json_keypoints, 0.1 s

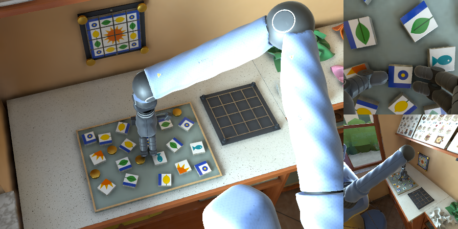R 713 35 15, 0 0 -100, -98 20 0, 45, tips 0 -34 159, 15 33 160, -15 33 160. Base. Camera -117 233 1358, 55 -19 -81, -31 -95 1
{"arm": {"points": [712.9, 35.0, 135.1, 745.1, 29.0, 15.2, 681.4, 41.9, 15.0], "thumb": [0.0, -34.4, 158.7], "index": [15.2, 33.2, 160.1], "middle": [-15.2, 33.1, 160.1]}, "base": [0.0, 0.0, 0.000]}

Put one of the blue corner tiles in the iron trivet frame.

{"arm": {"points": [712.9, 34.9, 134.9, 742.4, 29.4, 14.9, 683.8, 41.3, 14.9], "thumb": [0.0, -28.4, 158.7], "index": [15.2, 29.1, 160.1], "middle": [-15.2, 29.1, 160.1]}}
